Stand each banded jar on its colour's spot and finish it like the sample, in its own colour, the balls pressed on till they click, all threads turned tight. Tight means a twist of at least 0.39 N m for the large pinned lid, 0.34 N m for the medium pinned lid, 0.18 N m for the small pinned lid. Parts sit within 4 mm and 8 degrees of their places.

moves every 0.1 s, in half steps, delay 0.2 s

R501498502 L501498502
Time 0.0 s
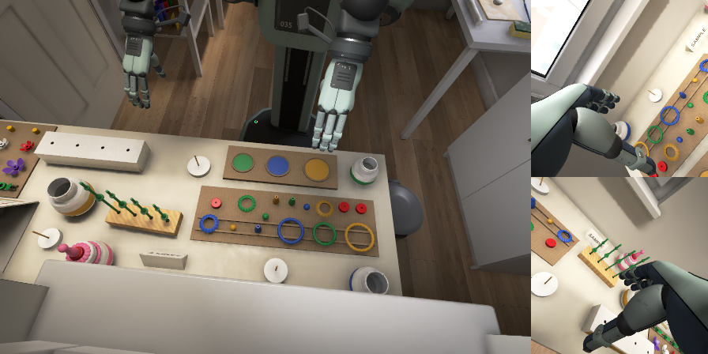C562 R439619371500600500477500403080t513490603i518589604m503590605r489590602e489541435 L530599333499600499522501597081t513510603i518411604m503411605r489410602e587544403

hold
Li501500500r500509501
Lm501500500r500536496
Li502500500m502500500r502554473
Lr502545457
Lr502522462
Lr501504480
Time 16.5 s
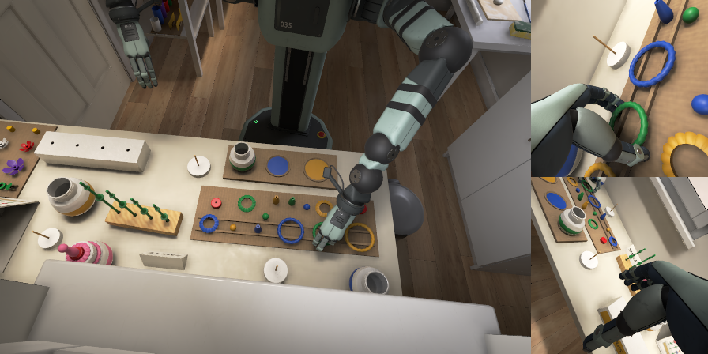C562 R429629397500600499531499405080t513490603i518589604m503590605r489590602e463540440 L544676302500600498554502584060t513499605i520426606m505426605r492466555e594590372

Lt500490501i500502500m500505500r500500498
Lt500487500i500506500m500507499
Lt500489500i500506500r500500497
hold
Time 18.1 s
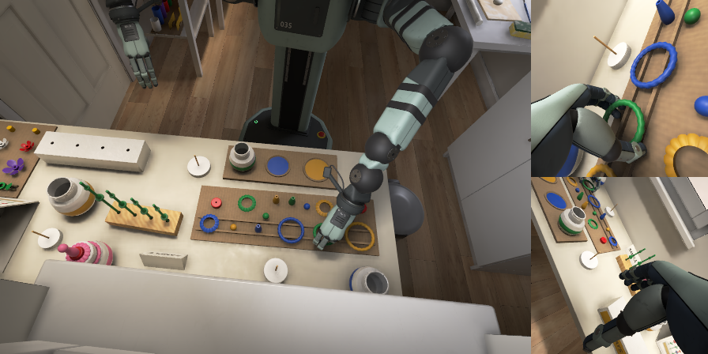C562 R429629397500600499531499405080t513490603i518589604m503590605r489590602e463540440 L544676302500600498554502584048t512493605i520431605m505434605r492465548e594590372

L492470510500502500500
L478456525500504500500e504474507
L458450545500508500500
L442456560500512500500
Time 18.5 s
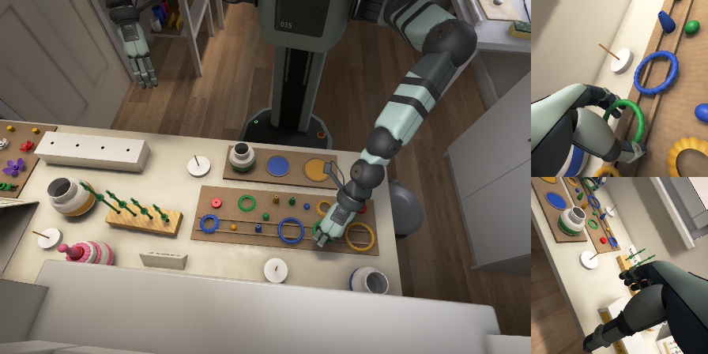C562 R429629397500600500531500405080t513490603i518589604m503590605r489590602e463540440 L543671304500600499555501583048t512493605i520430605m505434605r492464547e594587373

L432464569500516500500
L428470572500518500500
L428472572500516500500
L428474572502516499500
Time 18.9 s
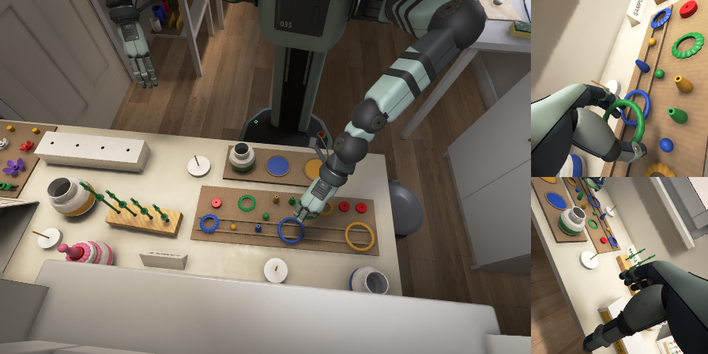C562 R428629397500600499531499405080t513490603i518589604m503590605r489590602e463540440 L529662317499600498563502578048t512493605i520430605m505434605r492464547e593579376

L428476572500518500500
L429476574501518502500e467484507
L427478574502516501500e464488506
L428480572500516500500
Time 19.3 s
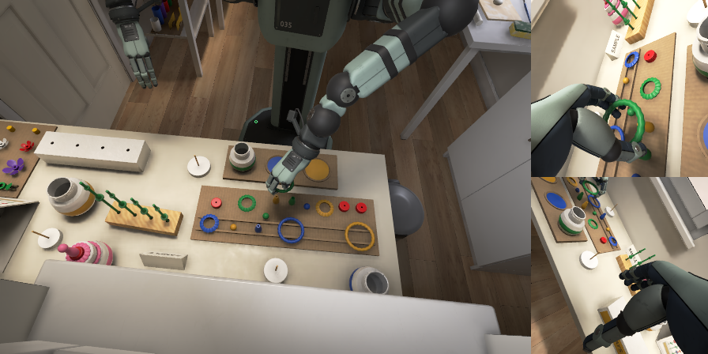C562 R428629397500600500531499405080t513490603i518589604m503590605r489590602e463540440 L513657333499600498573502568048t512493605i520430605m505434605r492464547e586573378

L428484572500518500500t502489499i499506500r500499500
L429486573500518500500
L438492563500512500500
L455502548500506500500
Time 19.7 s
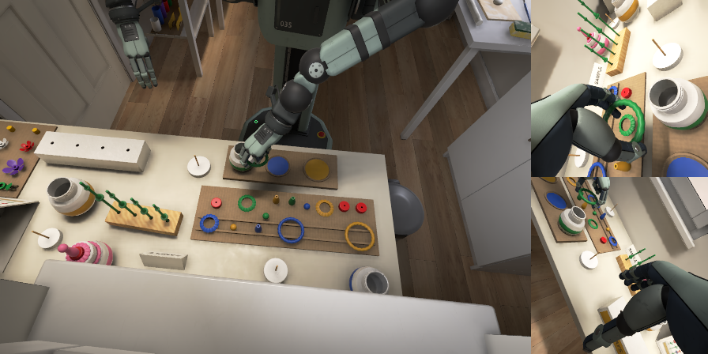C562 R428629397500600499531499405080t513490603i518589604m503590605r489590602e463540440 L496653349499600499581501558048t513493604i520430605m505434605r492464547e577569380

L473506530
L491504513
L501500502501500502500
hold
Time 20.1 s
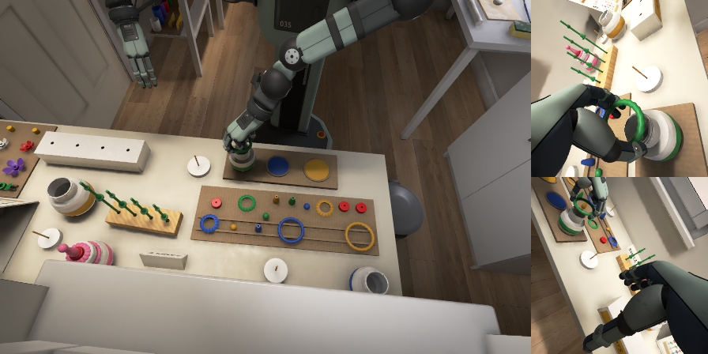C562 R428629397500600499531499405080t513490603i518589604m503590605r489590602e463540440 L487654358500600499584501555048t513493604i520430605m505434605r492463547e568568382

L502498501
hold
hold
L503502503
L505508503
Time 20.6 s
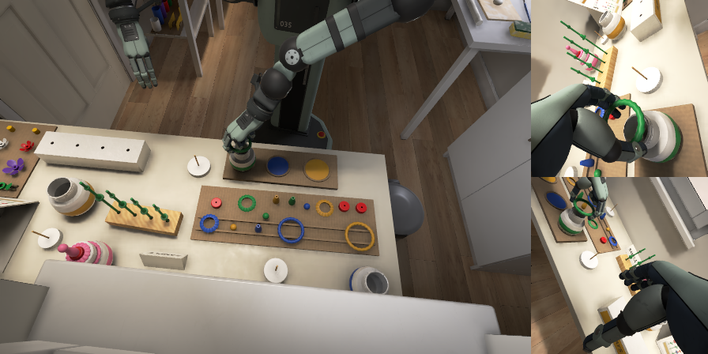C562 R428629397500600499531499405080t513490603i518589604m503590605r489590602e463540440 L487654358499600499584501555048t513493604i520430605m505434605r492463547e568569382

L505508503
L505506503t501492500i499505500
Lt500497500i500502500m500501500
Lt500501500i500499500m500499500
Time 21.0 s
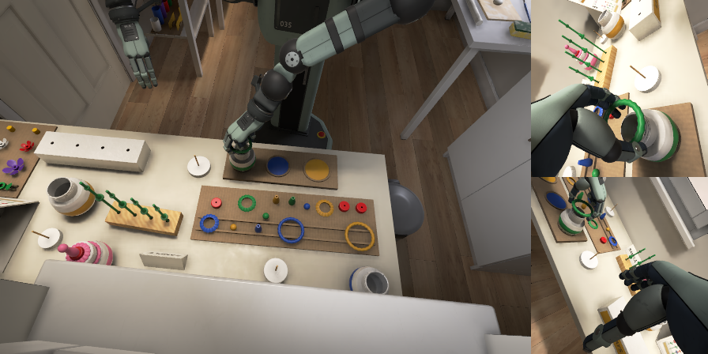C562 R428629397500600499531499405080t513490603i518589604m503590605r489590602e463540440 L487655358499600499584501555048t513493604i520430605m505434605r492463547e568569382

hold
Li500499500m500498500
Lt500501500i500499500
Lt500502500i500498500m500497500
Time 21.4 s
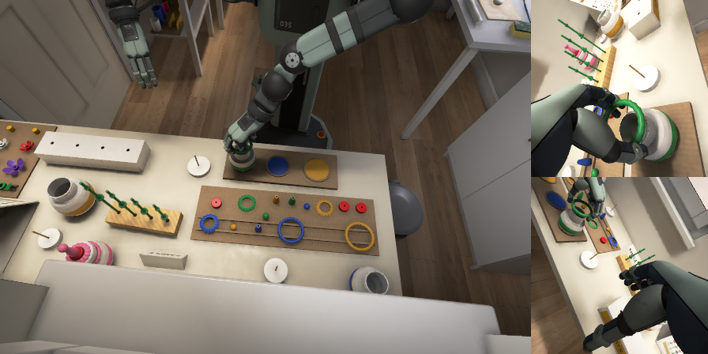C562 R428629397500600499531499405080t513490603i518589604m503590605r489590602e463540440 L488656358499600499584501555052t513495604i520428605m505433605r492463547e568569382

Li500498500
hold
Lt500499500i499500500m500497500r500501503
Li500501500m500497500r500501504
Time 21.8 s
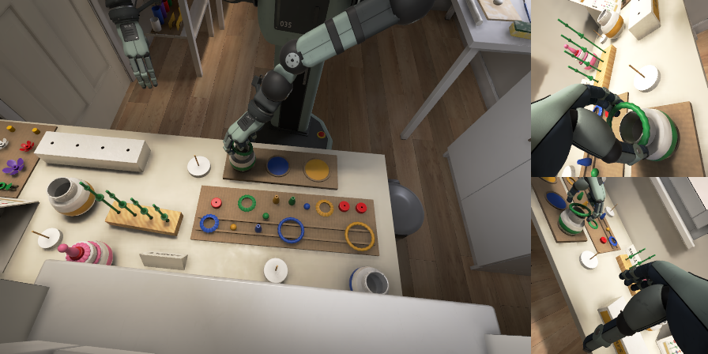C562 R428629397500600499531499405080t513490603i518589604m503590605r489590602e463540440 L488656358499600499584501555056t513497604i520426605m505430605r492463547e568569382

Lt500498500r500501504
Lr500501504
Lr500501504
hold
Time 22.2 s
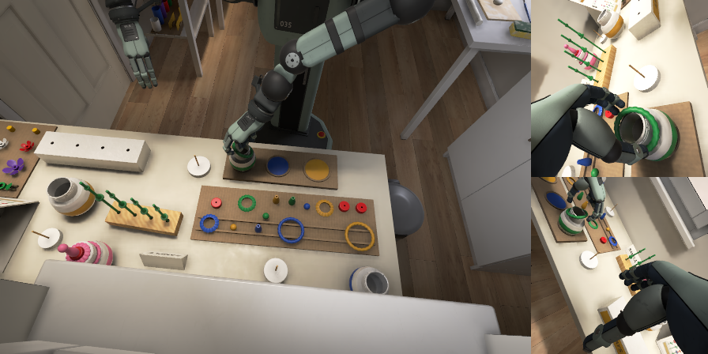C562 R428629397500600499531499405080t513490603i518589604m503590605r489590602e463540440 L488656358499600499584501555056t513495604i520427605m505427605r492465551e568569382

L502500501r500501502
hold
hold
hold
Lt500502500i500497500m500497500
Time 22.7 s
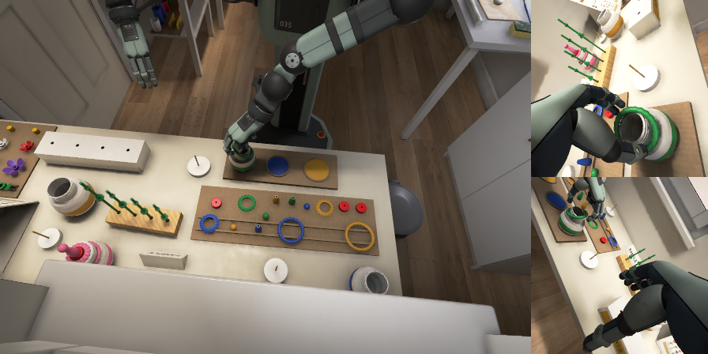C562 R428629397500600499531499405080t513490603i518589604m503590605r489590602e463540440 L488656358499600499584501555055t513495604i520427605m505427605r492466555e568569381

Lt500504500i500496500m500495500
hold
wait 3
L505500503495502505500t500502500i500497500m500498500
L507504504488502518500t500505500i500494500m500495500
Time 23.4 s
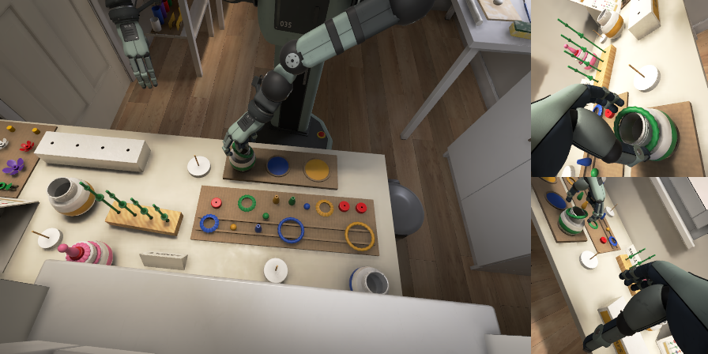C562 R428629397500600499531499405080t513490603i518589604m503590605r489590602e463540440 L488656358499600499584501555063t513499604i520423605m505423605r492466555e568569381

L509506504483502528500
L509506504481502530500e544532478
L510508506481502528500e541538476
L508508506483502528500
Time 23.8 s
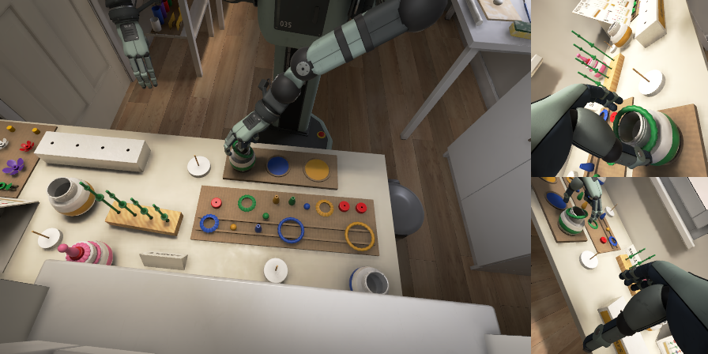C562 R428629397500600499531499405080t513490603i518589604m503590605r489590602e463540440 L488657358484598490583519552073t513503604i520418605m505418605r492466555e573571379

L508508506483504530500
L508510506483504530500
L509506502485500523500
hold
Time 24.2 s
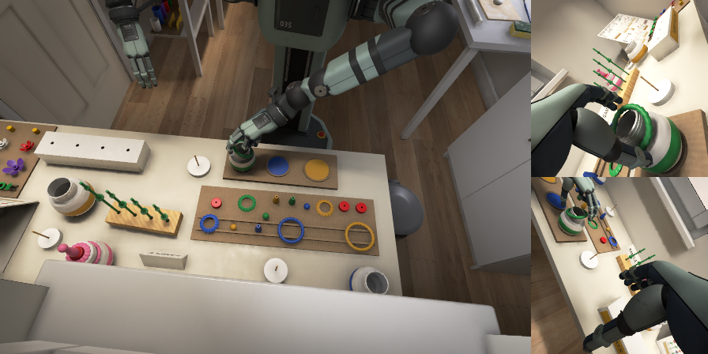C562 R428629397500600499531499405080t513490603i518589604m503590605r489590602e463540440 L489659359464590477578543546073t513504604i520417605m505418605r492466555e582580374

hold
hold
hold
hold
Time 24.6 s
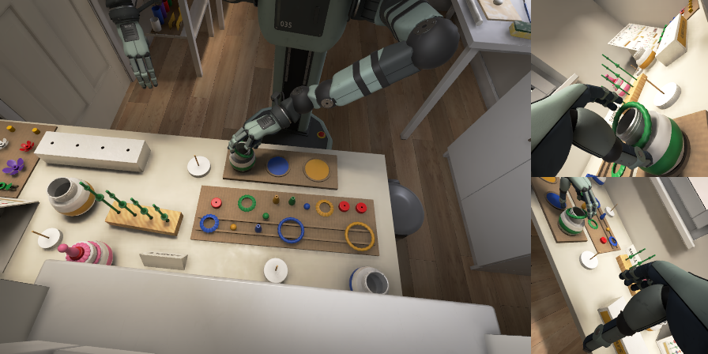C562 R428629397500600499531499405080t513490603i518589604m503590605r489590602e463540440 L490659359457586473574551544073t513504604i520417605m505418605r492466555e585586373

L500502500t500499500i500502500m500501500
L498504499t500497500i500503500m500502500
Lt500494500i500506500m500506500
Lt500494500i500506500
Lt500494500i500506500m500505500
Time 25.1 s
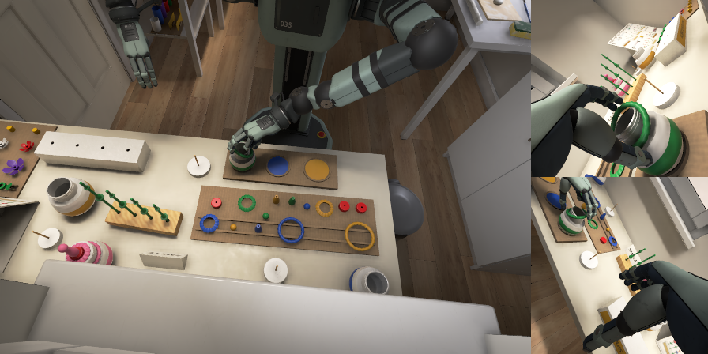C562 R428629397500600499531499405080t513490603i518589604m503590605r489590602e463540440 L489660358457586473574550544071t513502604i520419605m505418605r492466555e584587372

Lt500497500i500507500m500505500
Lt499500500i500501500m500505500
Lt500497500i499502500m500501500
Lt500491500i499504500m500501500r500500499
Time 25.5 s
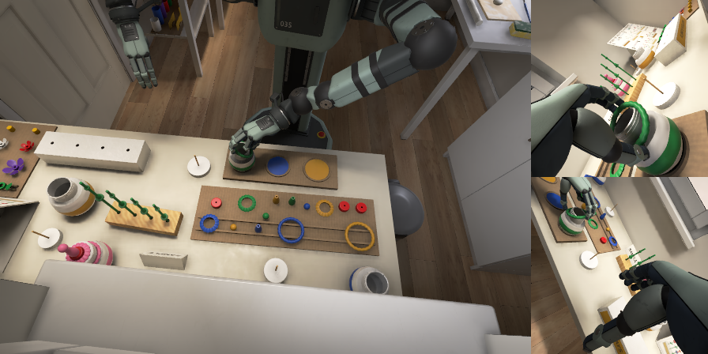C562 R428629397500600499531499405080t513490603i518589604m503590605r489590602e463540440 L489660358457586473574550544060t513498604i520425605m505425605r492466555e584587372

Lt500488500i499505500m500503500r500500497
hold
Lt500489500i500507500m500505500
Lr500500498
Lr500500498
L501498502
